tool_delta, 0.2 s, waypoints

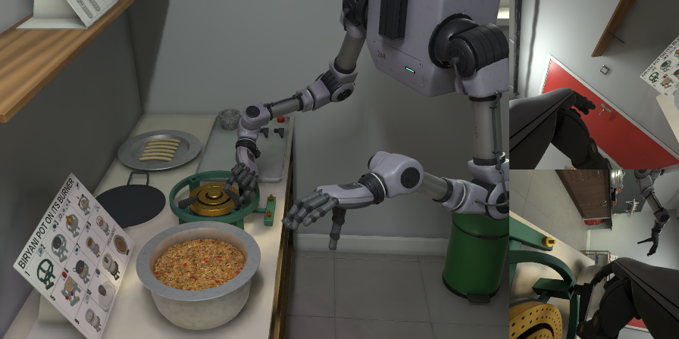R -99 985 1542, -60 64 -48, 56 -9 -82, 42, tips 16 8 124, 24 85 126, 5 45 63, -12 43 56, -28 40 51. L 89 722 968, -53 74 -41, 78 62 12, 96, tips 15 12 123, 26 -105 124, 5 -106 125, -16 -106 122, -40 -102 103. Base. Camera 1122, -2 51 86, 100 4 0

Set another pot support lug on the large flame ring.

R502499504501500499485t505537492i497463491m500500500r500500500l500500500 L500500500
